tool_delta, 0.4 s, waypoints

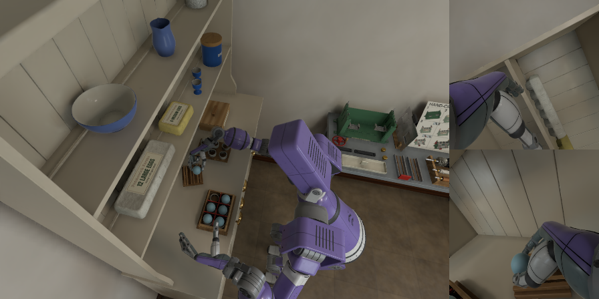R -151 1102 692, -4 60 -80, -100 -1 5, 25, tips 15 18 125, 15 70 125, 7 45 64, -10 42 57. L -84 803 267, -32 -11 94, 94 -12 31, 96, tips 15 12 123, 21 -106 124, 4 -106 125, -13 -107 122. Base. Camera 1197, 0 80 60, 100 0 0

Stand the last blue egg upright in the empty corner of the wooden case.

R562419580541500470485t500508499i501492498m500500500r500499501 L500500500 B500500500
